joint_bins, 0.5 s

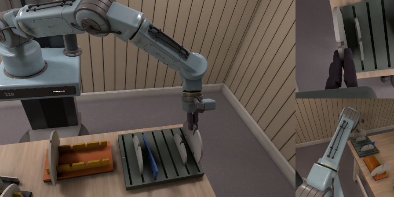R joints -49 64 26 61 -84 67 -103, 489 585 121, 54 1 -84, 1 -100 0, 5. Torso joints 521. Camera 896 280 641, -71 24 -66, 23 97 10

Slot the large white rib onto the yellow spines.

158 76 138 204 126 112 151 0 127
